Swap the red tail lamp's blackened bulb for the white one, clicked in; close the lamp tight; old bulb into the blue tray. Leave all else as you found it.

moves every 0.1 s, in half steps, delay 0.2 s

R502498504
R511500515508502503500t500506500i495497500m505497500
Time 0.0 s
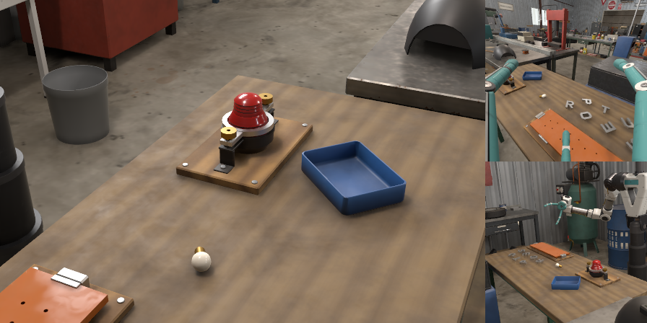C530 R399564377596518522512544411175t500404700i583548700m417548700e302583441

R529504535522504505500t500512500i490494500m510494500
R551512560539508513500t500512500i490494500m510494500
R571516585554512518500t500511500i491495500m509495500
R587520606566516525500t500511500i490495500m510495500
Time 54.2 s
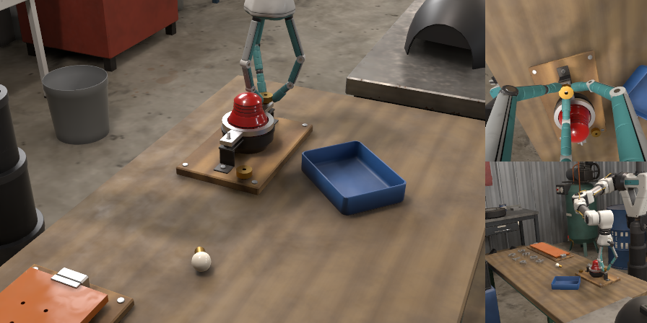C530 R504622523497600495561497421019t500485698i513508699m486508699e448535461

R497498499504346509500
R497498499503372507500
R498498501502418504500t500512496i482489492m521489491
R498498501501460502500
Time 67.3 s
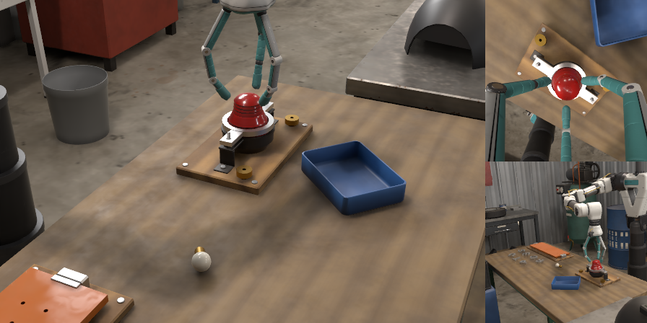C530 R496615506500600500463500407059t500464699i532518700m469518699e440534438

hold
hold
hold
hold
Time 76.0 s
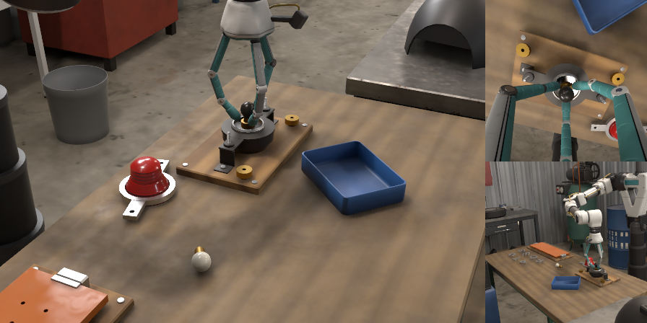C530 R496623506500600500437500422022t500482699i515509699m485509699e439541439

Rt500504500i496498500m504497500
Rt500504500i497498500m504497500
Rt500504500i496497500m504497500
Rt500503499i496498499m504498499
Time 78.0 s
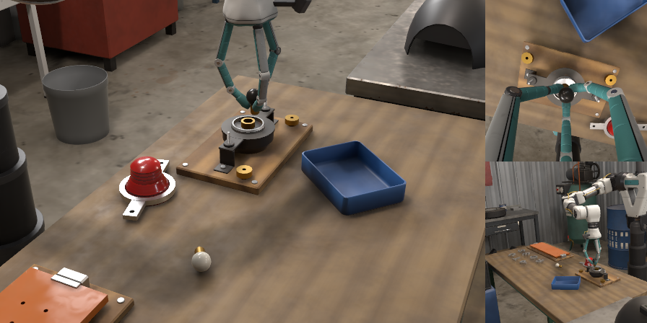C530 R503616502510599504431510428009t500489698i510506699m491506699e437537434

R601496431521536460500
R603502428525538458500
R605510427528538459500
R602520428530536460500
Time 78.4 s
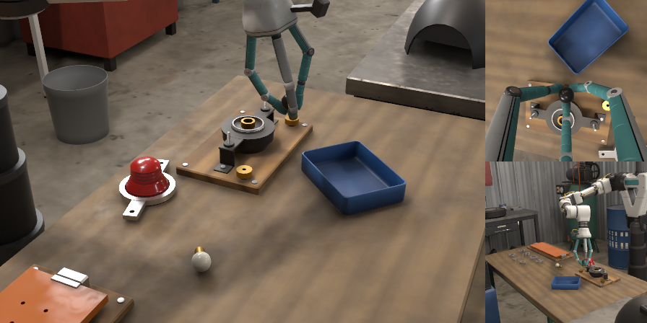C530 R518615493529595511423530443009t500489698i510506699m491506699e431540426

R597530433531534462500
R580542443527528468500
R555550460524522474500
R531546477516514482500
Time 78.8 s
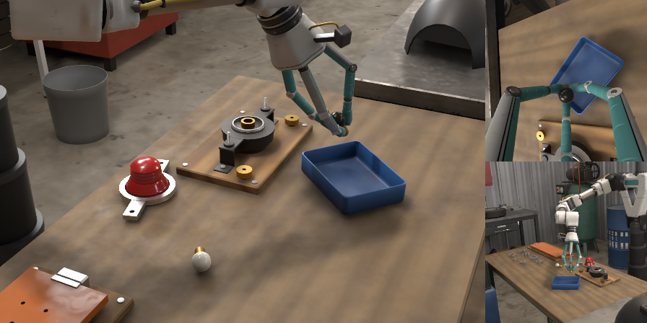C530 R537620481552584519423555467009t500489698i510506699m491506699e425548421

R512530492508508488500
R504512498
hold
hold
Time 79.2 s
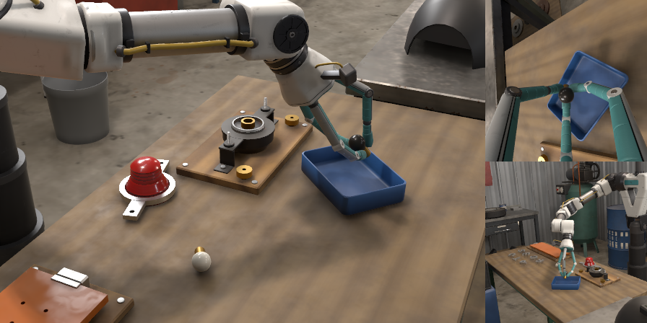C530 R540624479558579520425561474009t500489698i510506699m491506699e421553421

hold
R499518503
R500536504
R500548504
R500546504
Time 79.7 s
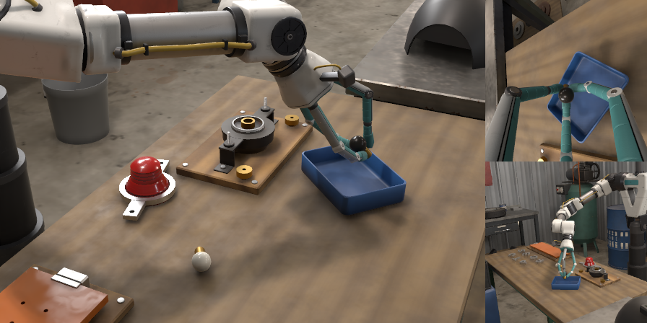C530 R540627479558579520426561474009t500489698i510506699m491506699e421554422

R499538503
R499528503
R499518503
hold
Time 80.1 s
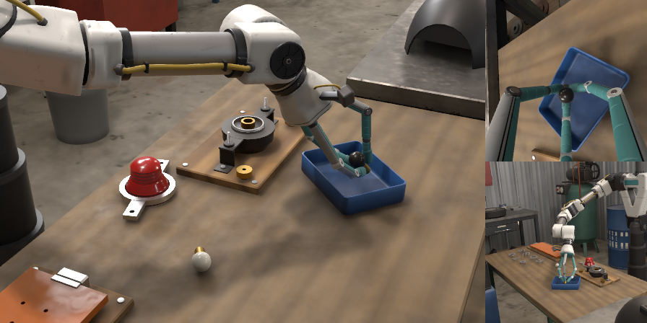C530 R540633479558579520426561474009t500489698i510506699m491506699e421558424

hold
hold
hold
Rt500506498i491495496m509494496
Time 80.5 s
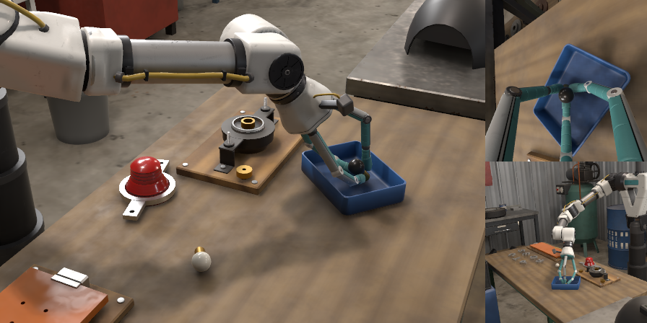C530 R541635479558579520426562474009t500489698i510506699m491506699e421558424

Rt500501500i500500501m500500501
Rt500499500i501500500m499500500
Rt500498500i501501500m499501500
Rt500498500i501501499m499501499
Rt500497500i502501500m498501500
Rt500492500i507503500m493504500
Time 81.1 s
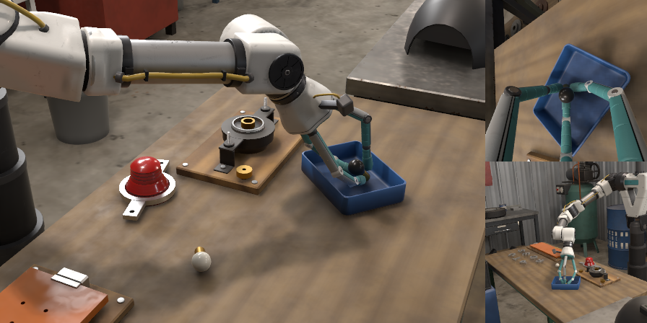C530 R541635479558579520426562474014t500487699i512507699m489507699e421558424

Rm493504500
Rt500495501
Ri502501500
R499488503m499500500
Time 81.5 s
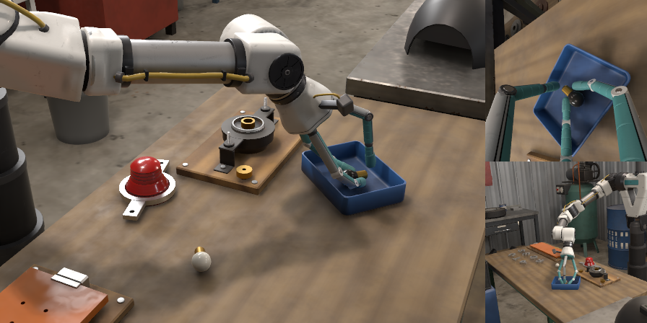C530 R541635479558579520426562474030t500478699i518510699m482511699e421558424

R499470503
R496454500503504503500
R491446495510510507500
R478448479524526515500
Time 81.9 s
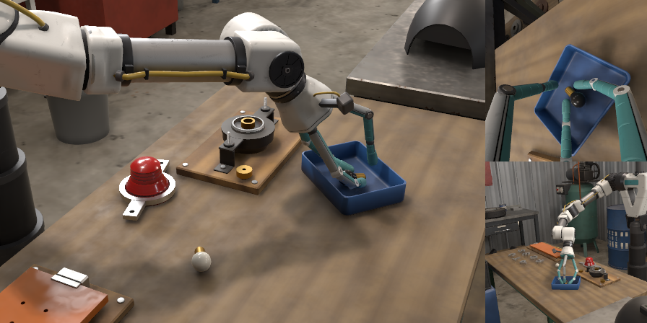C530 R541633479558579520426562474031t500478700i519511699m481511699e421557423

R460456459545548528500
R439466437562570540500
R425476420575584550500
R414482411579594559500
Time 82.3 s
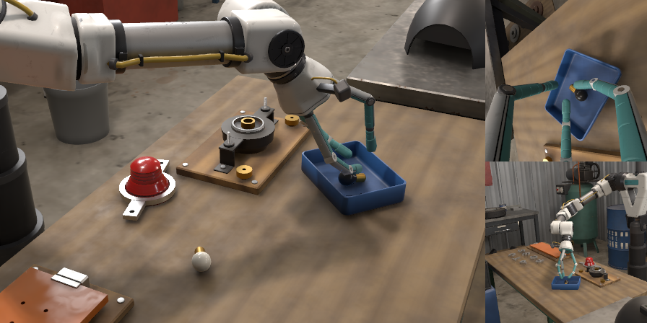C530 R535625474553581524416554503031t500478700i519511699m481511699e417555418

R413486408577598564500
R411488408575600570500e438500455
R413492407570602574500
R413494407565602576500
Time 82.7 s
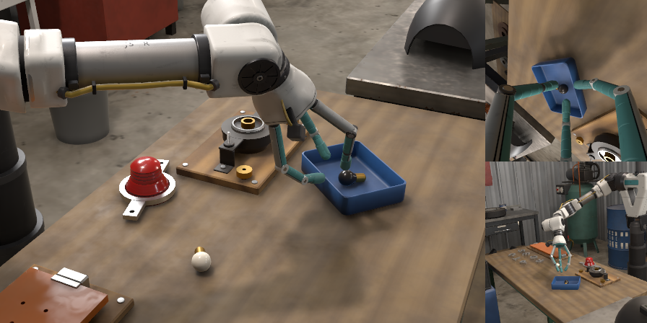C530 R523623462542584534420517557031t500478700i519511699m481511699e406557410

R413496407562602580500
R413498407557602584500
R411502408552602588500
R411502408547602591500
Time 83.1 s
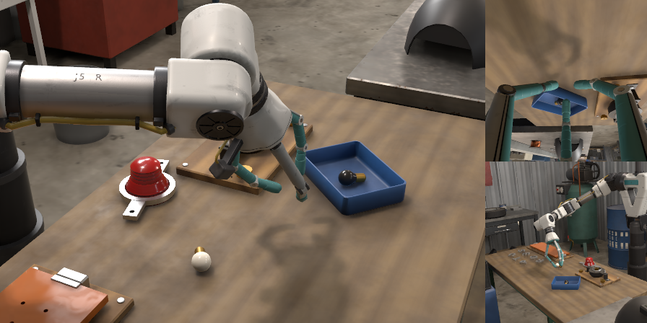C530 R508623447529584545467464587031t500478700i519511699m481511699e397556404

R411504408544600594500
R412508410538596595500
R416514415533592595500
R429520433526578583500
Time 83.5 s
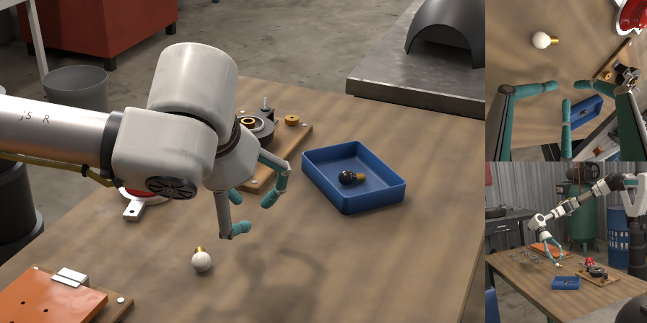C530 R491624431513581557548444568031t500478700i519511699m481511699e393554401

R449530459518558564500
R468530482510536542500
hold
hold
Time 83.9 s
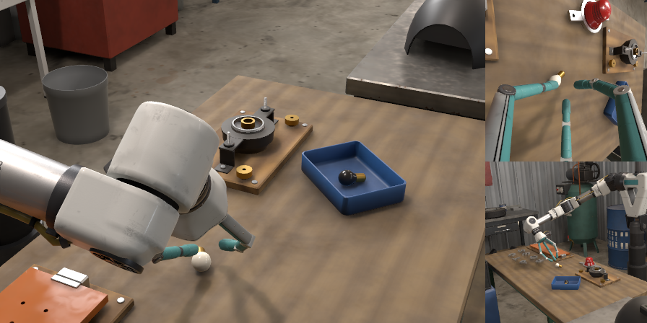C530 R481627422505577564584463539031t500478700i519511699m481511699e393554401

R497500503
hold
R500498504500500500500
hold
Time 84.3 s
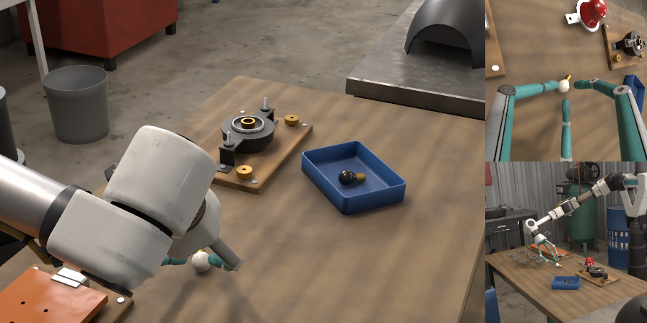C530 R480629422503577564588468534031t500478700i519511699m481511699e393555401

hold
R500510509
R500522515500498500500
R501532522
R501534522
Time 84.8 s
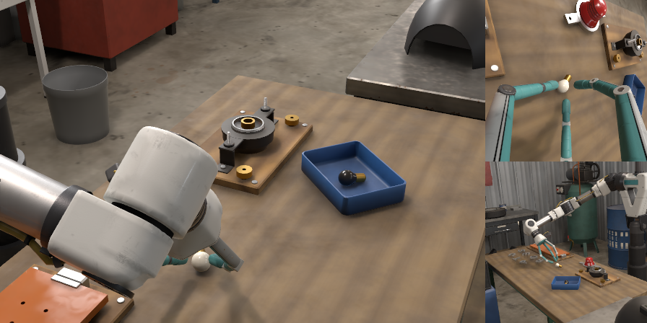C530 R480630422503576564588468534031t500478700i519511699m481511699e394556402

R500530520
R498524516
R499514512
hold
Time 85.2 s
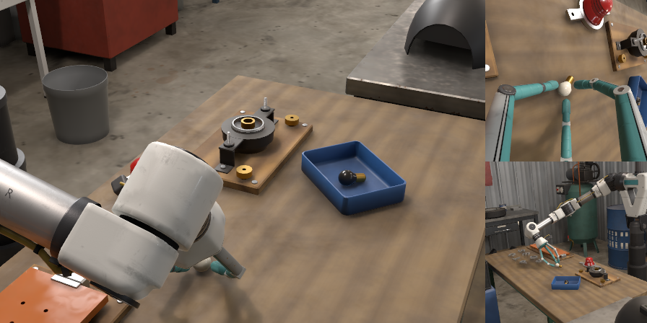C530 R481636425503576565588468534031t500478700i519511699m481511699e395558404

hold
Rt500503500i498499500m502499500
Rt500505500i496498500m504498500
Rm504498500
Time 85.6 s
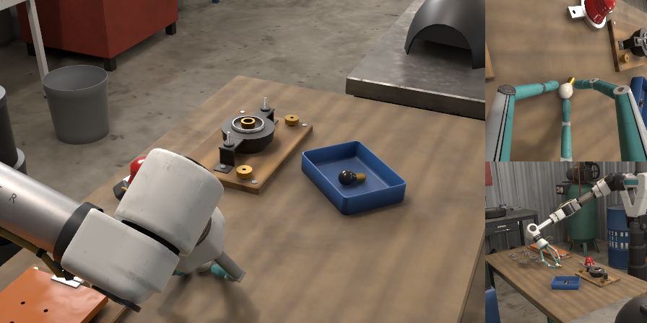C530 R481637426503576565588468535030t500479699i519511699m481511699e395558404

Rt500501500i499499500m501499500
Rt500505498i494496498m506496498
Rt500509497i489493496m511493496
R499494503t500507498i491495497m509495497
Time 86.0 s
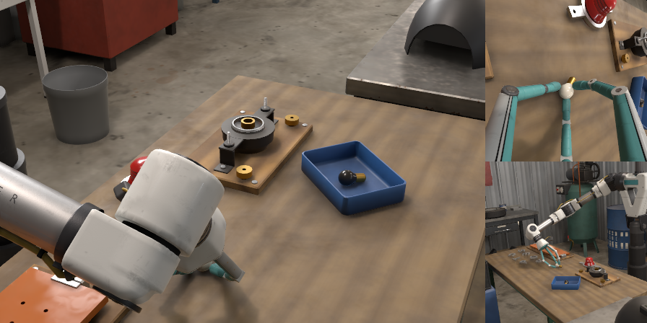C530 R481637426503576565588468535024t500483699i517509699m484510699e395558404

R497484503
R497470503499500498500
R499452507495494489500
R500438515490486478500
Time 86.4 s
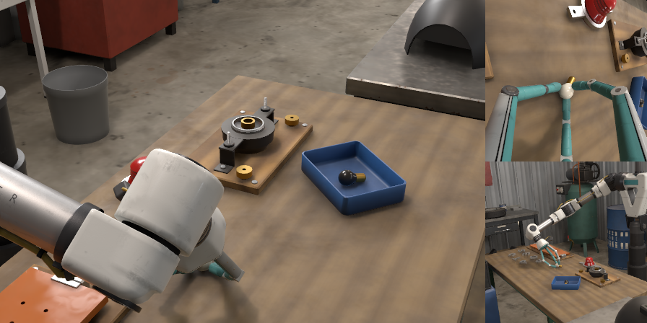C530 R481636426503576564588468535021t500484699i515509699m485509699e395558404

R502422539484476463500
R505412566479468453500
R507412595473462444500
R510420616469456440500
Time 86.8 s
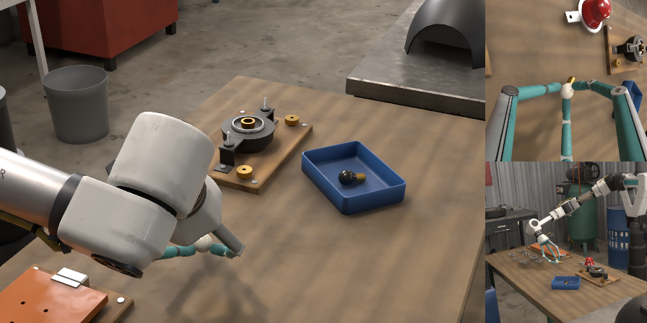C530 R482625430509580559578457546021t500484699i515509699m485509699e387554398

R515434631464454439500t500507497i489494496m510493496
R516446639462452440500t500508498i488494496m511492496
R516456644459452442500t500509497i487493495m512492495
R517464646458452444500
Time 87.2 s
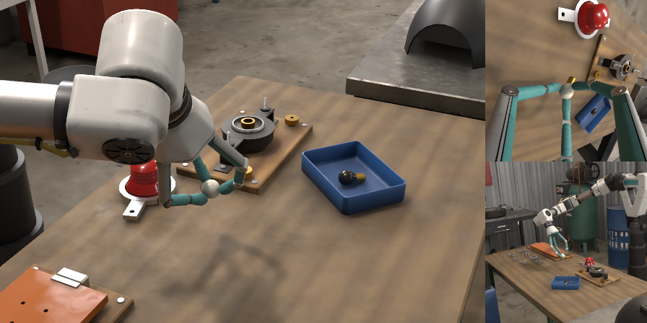C530 R485615448523585547547448571021t500484698i515509699m485509699e381551395

R518472648454450446500t500507498i490494497m510494497
R518478649453450449500t500505499i492496498m508495498
R518484649449450450500
R518490649448452453500m508495497
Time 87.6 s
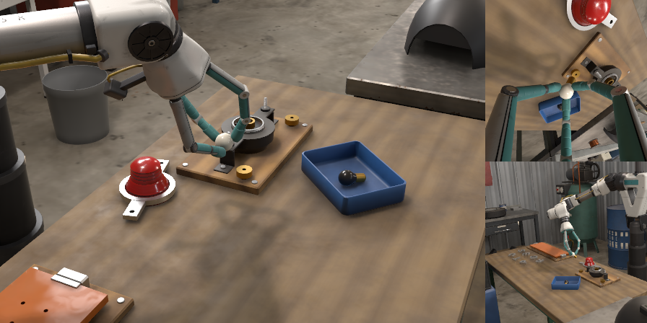C530 R488611467537586535514457589021t500484699i515509699m485509699e387551397

R518496648445454455500
R518502643444456457500e605514569
R518508628448462462500e598512572
R514514605456468469500
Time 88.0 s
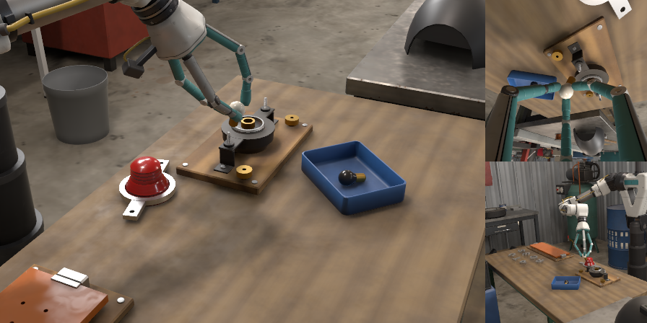C530 R492610490551583522481485597021t500484699i515509699m485509699e403554406

R508524571467478480500
R504528542479486487500
R500522520
R499512507
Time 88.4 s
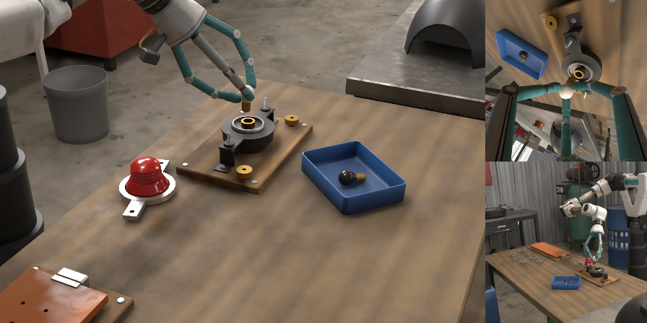C530 R495613506562578512464514592021t500484699i515509699m485509699e414556416

hold
hold
R499500503
hold
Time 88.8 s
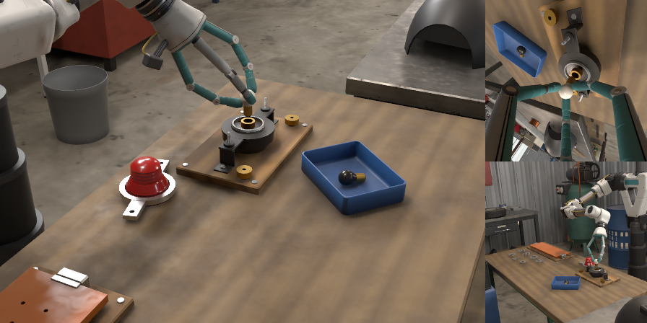C530 R496615506562577512463516592021t500484699i515509699m485509699e414557416

Ri492495497
R499498503502502499500
R499504503508510503500
R498508501513518505500
R498512501513518505500
R499512503
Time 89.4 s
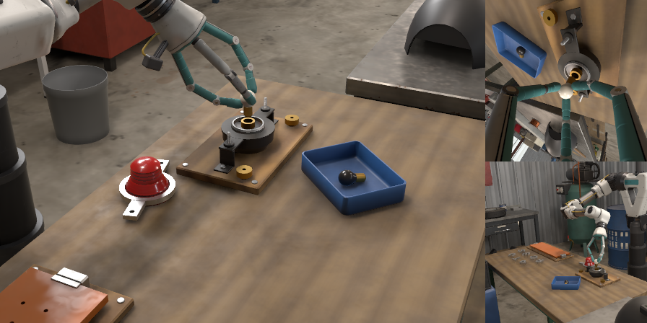C530 R496615506562578512467512594021t500483699i515508699m485509699e413558417

R499512503
R499512503
R499512503
R499512503e498498496
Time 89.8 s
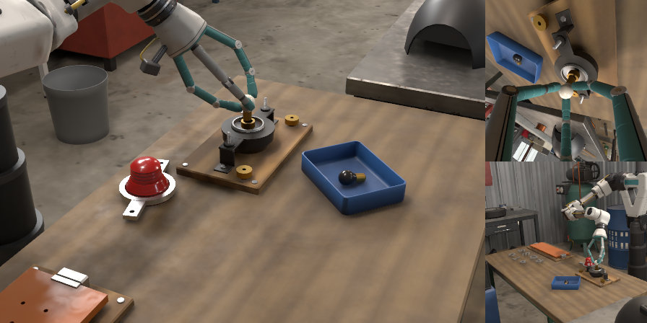C530 R495617506561578512471508595021t500483699i515508699m485509699e412561418

R499510503e498498496
hold
hold
hold
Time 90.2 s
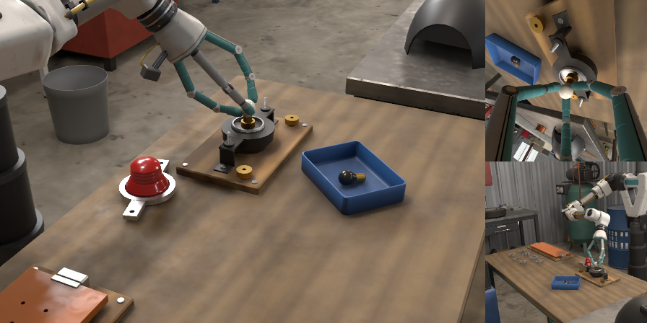C530 R496620506561578512472508596021t500483699i515508699m485509699e412561418

hold
Rt500503499i496498499m504498499
Rt500501500i500500501m500500501
Rt500499500i501500500m499500500
Rt500498500i501501500m499501500
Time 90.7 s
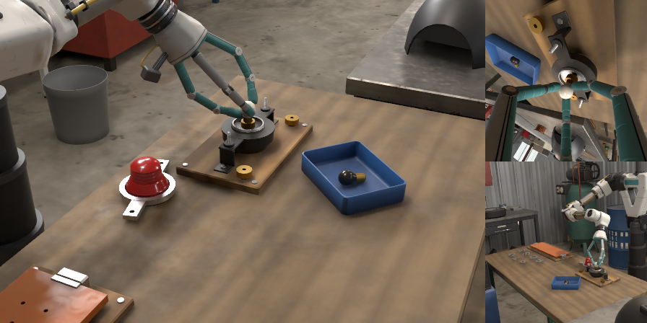C530 R496620506561578512472508595022t500483699i516509700m484509699e412561418

Rt500497500i502501499m498501499
Rt500497500i502501500
Rt500497500i503501500m498501500
Rt500497500i502501500m498501500
hold
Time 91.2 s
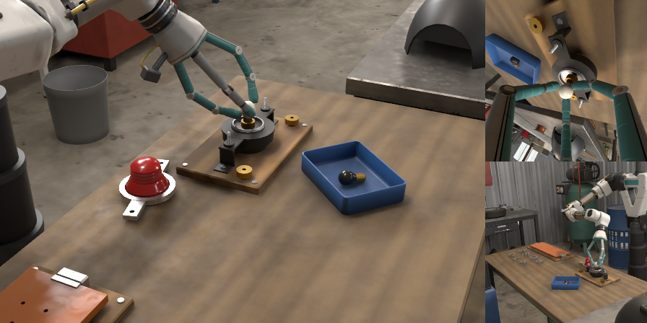C530 R495620506561578511472508595030t500478699i519510699m482511699e412561418

Ri501501500
R495492502
R487480501
R482466499
R481454497
R484458498
